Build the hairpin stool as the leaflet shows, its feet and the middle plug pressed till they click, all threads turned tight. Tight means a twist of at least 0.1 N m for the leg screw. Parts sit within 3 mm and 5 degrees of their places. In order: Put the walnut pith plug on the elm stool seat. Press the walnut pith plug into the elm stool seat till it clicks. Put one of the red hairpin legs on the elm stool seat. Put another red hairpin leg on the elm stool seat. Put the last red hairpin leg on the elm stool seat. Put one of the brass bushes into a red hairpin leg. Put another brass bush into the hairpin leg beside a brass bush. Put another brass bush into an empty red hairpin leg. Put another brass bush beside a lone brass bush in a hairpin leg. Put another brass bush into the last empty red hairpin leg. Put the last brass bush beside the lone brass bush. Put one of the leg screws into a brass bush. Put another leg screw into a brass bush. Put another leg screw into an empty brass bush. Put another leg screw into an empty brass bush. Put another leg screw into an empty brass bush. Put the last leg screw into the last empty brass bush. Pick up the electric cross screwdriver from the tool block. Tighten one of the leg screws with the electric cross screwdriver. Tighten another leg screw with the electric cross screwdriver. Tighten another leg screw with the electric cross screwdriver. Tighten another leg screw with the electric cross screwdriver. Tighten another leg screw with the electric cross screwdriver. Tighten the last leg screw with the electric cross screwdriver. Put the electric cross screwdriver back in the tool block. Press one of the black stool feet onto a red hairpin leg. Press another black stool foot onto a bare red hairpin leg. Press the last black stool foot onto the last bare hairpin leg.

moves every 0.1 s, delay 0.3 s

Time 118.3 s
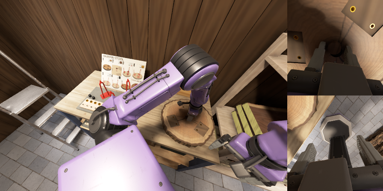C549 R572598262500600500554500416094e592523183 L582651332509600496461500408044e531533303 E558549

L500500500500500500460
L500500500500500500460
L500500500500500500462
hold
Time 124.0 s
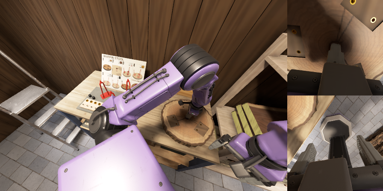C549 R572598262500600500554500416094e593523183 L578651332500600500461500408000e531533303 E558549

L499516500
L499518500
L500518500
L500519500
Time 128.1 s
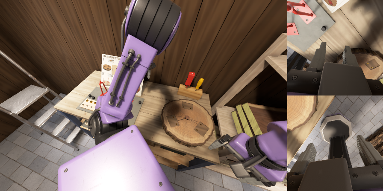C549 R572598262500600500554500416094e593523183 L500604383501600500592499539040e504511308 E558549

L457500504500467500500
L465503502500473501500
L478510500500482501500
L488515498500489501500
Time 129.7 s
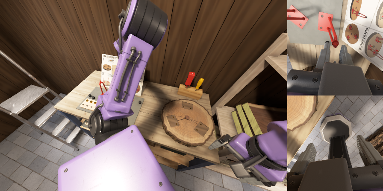C549 R572598262500600500554500416094e593523183 L471609387500600500540500592024e501515318 E558549

hold
hold
L500500500500500500476
hold
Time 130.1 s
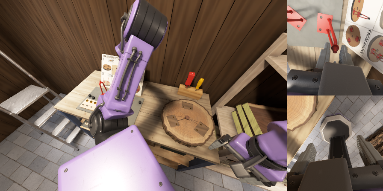C549 R572598262500600500554500416094e593523183 L471614386499600500540500592024e501516320 E558549

hold
hold
hold
hold
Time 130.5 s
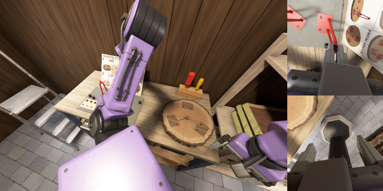C549 R572598262500600500554500416094e593523183 L471614387499600500540500592010e501516320 E558549

L500490500
L502480501500501500500
L510471502500505499500
L520469500500509499500
L535471497500515499500e510494480
L548475495500519500500e514495477
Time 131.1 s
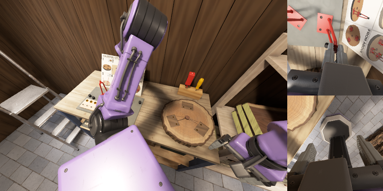C549 R572598262500600500554500416094e593523182 L471612386500600500540500591009e501515319 E558549

L559480491500522500500e515496475
L563484487500523499500e513496474
L564487483500524499500
L563489479500523498500
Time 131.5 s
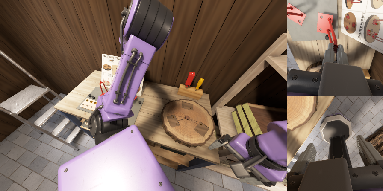C549 R572598262500600500554500416094e593523183 L482602386501600500554499584009e504513313 E558549

L563491476501523499500
L562492473500522499500
L561493469500522499500
L559494466500521499500
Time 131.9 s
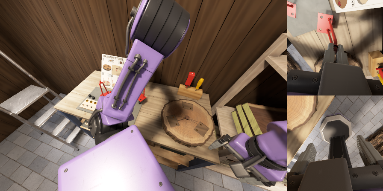C549 R572598262500600500554500416094e593523183 L507597380502600500578498563009e509512301 E558549

L557496463501521498500e499496476
L555496460501521498500e491493482
L552497457500521498500e485490487
L550498455500522499500e482489492
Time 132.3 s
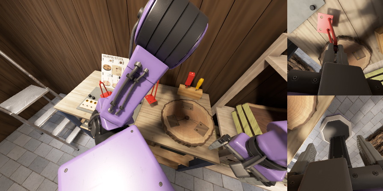C549 R572598262500600500554500416094e592523183 L526595371503600500590498543009e511512294 E558549

L548498453500522499500e482490495
L547498450500523498500e483492497
L544498447500523498500e485493498
L542498445501524498500e487494499
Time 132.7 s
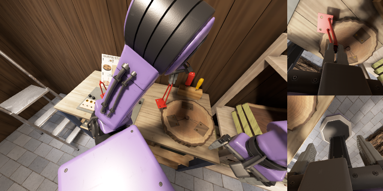C549 R572598262500600500554500416094e593523183 L547595355504600500599496515009e506508287 E558549

L539498444501525498500e489495503
L539499445501526498500e493497508
L541499447501527498500e500501510
L544499450501528498500e510505509
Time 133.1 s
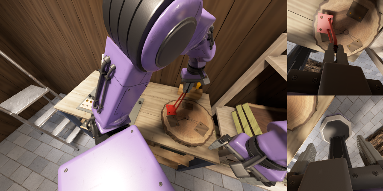C549 R572598262500600500554500416094e592523183 L563595337505600500599495486009e502506286 E558549

L548499454501527498500e517509512
L550499458501526499500e524513511
L548499463501523499500e527515511
L544500469500520499500e526517512
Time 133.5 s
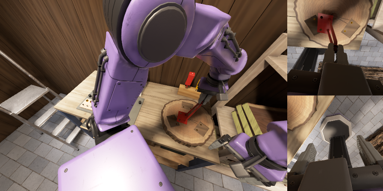C549 R572598262500600500554500416094e593523183 L578595319508600500589493454009e504507289 E558549

L536503476500516498500e523516510
L528506482500512498500e520515507
L516510490501507499500
L507512495
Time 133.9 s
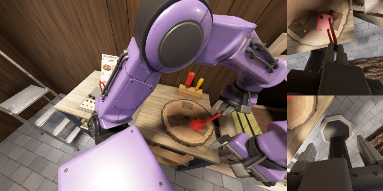C549 R572598262500600500554500416094e592523183 L593595307508600499574494433009e511511292 E558549

L501510499
L499505500500500500500
L499500500
hold
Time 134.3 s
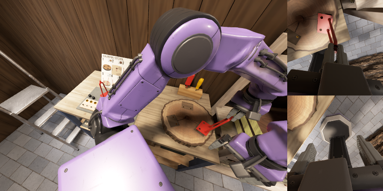C549 R572598262500600500554500416094e592523183 L601599303509600499566493425009e517516293 E558549

hold
hold
hold
L500504501
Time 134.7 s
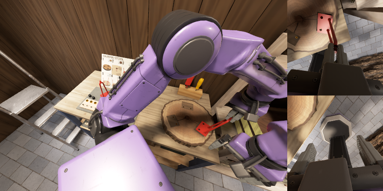C549 R572598262500600500554500416094e592523183 L601600302510600499566493425009e517516293 E558549

L500509502501500500500
L500512503
L500510502
L498505500
L496501498
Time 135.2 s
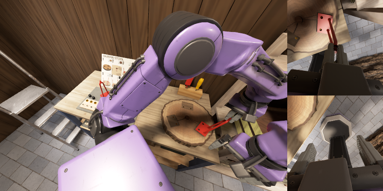C549 R572598262500600500554500416094e592523183 L601602303510600499566493425009e518516293 E558549

L495499498
hold
L498499501499500502500
L501500505498501504500
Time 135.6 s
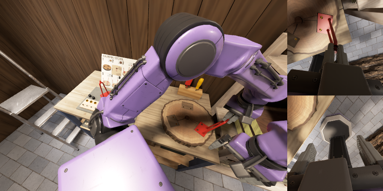C549 R572598262500600500554500416094e592523183 L600604303510600499566493425009e518517293 E558549

L503500508497501505500
L504501509497501504500
L504500508499500503500
L503500506500499502500
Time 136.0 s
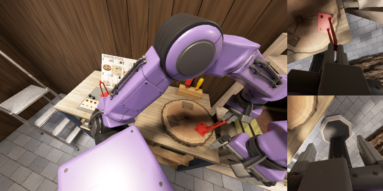C549 R572598262500600500554500416094e592523183 L600604304507600498566494425009e518517294 E558549

L503501502502498502500
L503502498504498502500
L504503495505499503500
L505504493505499504500e509507493
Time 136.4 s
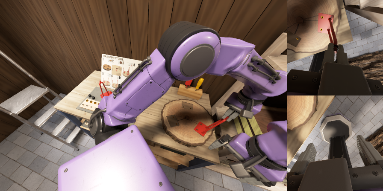C549 R572598262500600500554500416094e592523183 L602605306504600495567494426010e522520297 E558549

L505504493504500503500e508508498
L505504494e506506501
hold
L501501499
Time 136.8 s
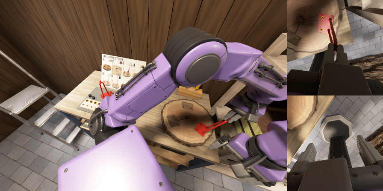C549 R572598262500600500554500416094e592523183 L604606304500600500568500426010e525523295 E558549

L500501500500500500500
hold
hold
L500502500500500500531
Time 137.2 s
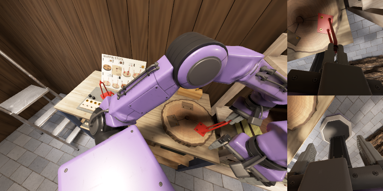C549 R572598262500600500554500416094e593524183 L605606303500600501567501426009e526524295 E558549

hold
hold
hold
L499497500
L497486501
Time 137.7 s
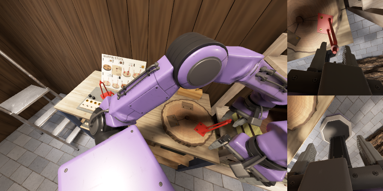C549 R572598262500600500554500416094e593524183 L605607303500600501567501426040e526524295 E558549

L491474503
L475469509500501500500
L456473515
L440479522500502500500
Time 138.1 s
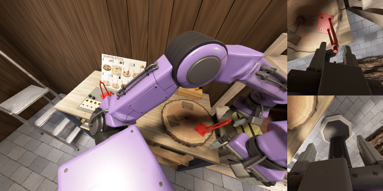C549 R572598262500600500554500416094e592523183 L603603304500600501567501426040e524522295 E558549

L433485527
L434489536500502501500
L439492545499502501500
L447494556499502501500
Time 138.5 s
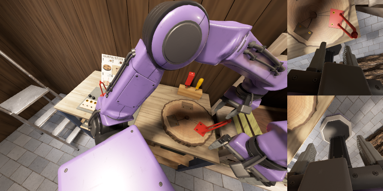C549 R572598262500600500554500416094e593524183 L586595310501600501566501425040e508510298 E558549

L454496562500502501500e463497531
L458497564500502501500e468502530
L460497562500502501500e471504528
L460498558500502501500e472505523
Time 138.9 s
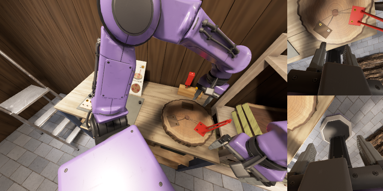C549 R572598262500600500554500416094e593524183 L566592328501600501564500423040e491505306 E558549

L459498553e472505520
L461499545501501501500
L463500538500501501500e493495492
L463500535e513489471
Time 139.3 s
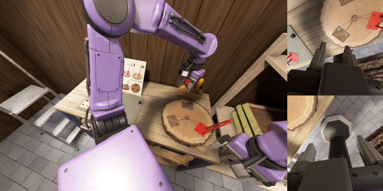C549 R572598262500600500554500416094e593523183 L552591348501600500562500422040e480507314 E558549

L458499536501501501500e522487462
L451498538e517492471
L441499538501501500500e510495480
L432500536e505497487
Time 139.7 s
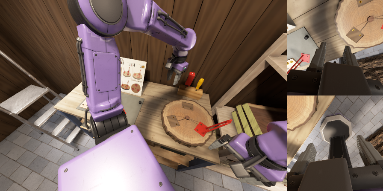C549 R572598262500600500554500416094e593523182 L540591359500600499561499421040e479506312 E558549

L427502531500501500500e503497489
L425502523e502498492
L424503514501502501500e502498491
L423503506e501498491
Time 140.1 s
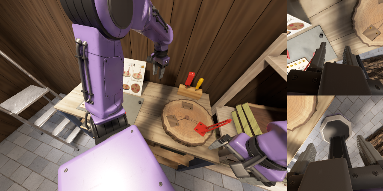C549 R572598262500600500554500416094e593523183 L519591372501600500561500420040e483503304 E558549

L422504497e501498491
L422506491500501501500e501498492
L424507483e502499492
L426509476499502501500e508500494
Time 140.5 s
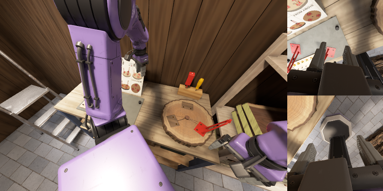C549 R572598262500600500554500416094e592524183 L489592377501600501559500419040e483502300 E558549

L431510468e516502495
L437512464499502501500e522504500
L449514463e522505502
L462517466e520506506
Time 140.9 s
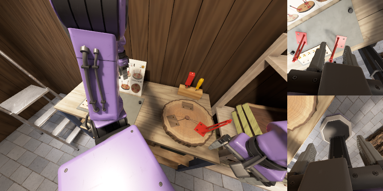C549 R572598262500600500554500416094e593524183 L463595369501600500558500418040e485502298 E558549

L478521476500501502500e518507511
L490523486e515508514
L497517494e510506512
hold
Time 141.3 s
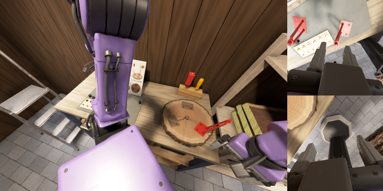C549 R572598262500600500554500416094e593523183 L448600358501600501557500418040e491504299 E558549

L500502499499500500500
hold
hold
L500512498500500500484e504504509
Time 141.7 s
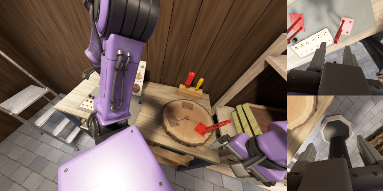C549 R572598262500600500554500416094e592523183 L447605356500600501556501417040e493505302 E558549

L500523498e506507518
L500527498e503508520
L500522500e499505515
L500513499
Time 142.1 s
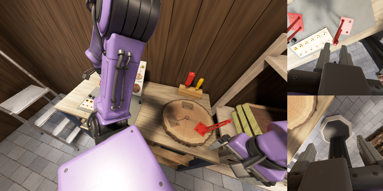C549 R572598262500600500554500416094e593523183 L447607356500600500556500417024e494505303 E558549

hold
hold
hold
L500500501500500500476
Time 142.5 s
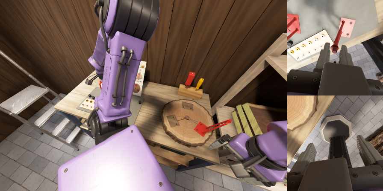C549 R572598262500600500554500416094e593523183 L447614355500600500556500417024e494507309 E558549

hold
hold
hold
hold
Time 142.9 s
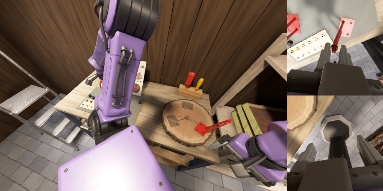C549 R572598262500600500554500416094e593523183 L447614356500600500556500417010e494507309 E558549

hold
L500489500
L501479502
L506470508500502500500
L515469514500503500500
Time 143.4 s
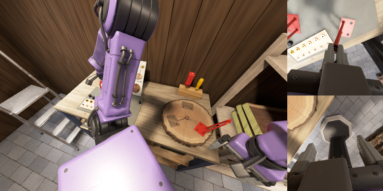C549 R572598262500600500554500416094e593523183 L447614355500600500556500417009e494507308 E558549

L528472523501506499500e512501490
L539476529501508499500e514503493
L549482532501509499500e515505495
L555486532501509499500e515506496
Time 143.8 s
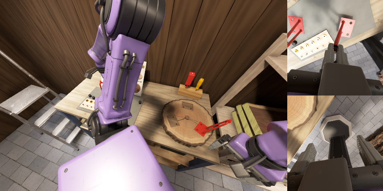C549 R572598262500600500554500416094e593523183 L450605359500600500554500416009e496507305 E558549

L560488529501510499500
L562489525501510499500
L564490520501510499500
L565490517501509499500e516507495
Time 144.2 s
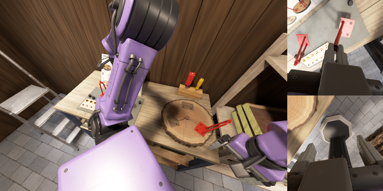C549 R572598262500600500554500416094e593523182 L467599370501600501545500411009e502508302 E558549

L567492512501510499500e517508494
L568494507501510499500e517508493
L568496500501510499500e516507489
L568496494501510499500e515507487
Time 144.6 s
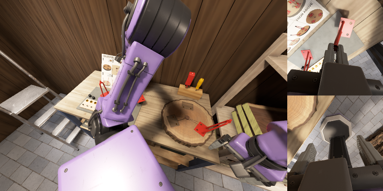C549 R572598262500600500554500416094e593523183 L489595378502600501534501406009e506510301 E558549

L566497486501511499500
L565498480501512498500e503499482
L563499474501513498500e493493484
L561498471501514498500e487489488
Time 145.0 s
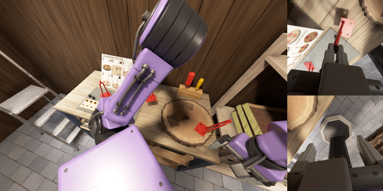C549 R572598262500600500554500416094e593523183 L513594378502600502522502403009e513513297 E558549

L561498473501515499500e488491494
L563498477501515498500e494496501
L566498486501514498500e501502511
L568498493501514498500e507508519
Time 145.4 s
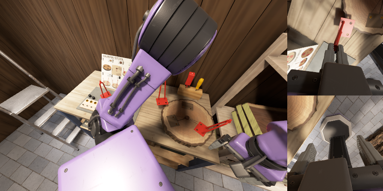C549 R572598262500600500554500416094e593523183 L538594368504600503504503400009e512512291 E558549

L568498500502513498500
L566499503502512498500
L560499504501511498500
L552500503501510499500
